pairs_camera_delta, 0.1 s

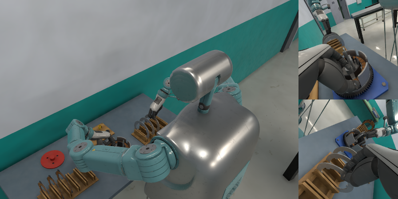R 25 102 1522, -19 71 68, -64 44 -64, 0, tips 15 40 123, 21 52 125, 6 51 125. L -208 260 1337, 27 87 41, -74 46 -49, 20, tips 15 -22 124, 15 -72 125, 6 -44 73. Base. Camera 1142, 9 -78 -62

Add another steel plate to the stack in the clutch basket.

R: position x=+0 y=+0 z=-1 rotation rx=+0.1 ry=+0.0 rz=+0.0 thumb thumb_x=+4 thumb_y=+30 thumb_z=-16 index index_x=-2 index_y=-22 index_z=-11 middle middle_x=-1 middle_y=-11 middle_z=-6 | L: position x=+1 y=-27 z=-25 rotation rx=-1.0 ry=-1.9 rz=+1.4 grip=-1 thumb thumb_x=+0 thumb_y=+0 thumb_z=+0 index index_x=+0 index_y=+0 index_z=+0 middle middle_x=+0 middle_y=+0 middle_z=+0
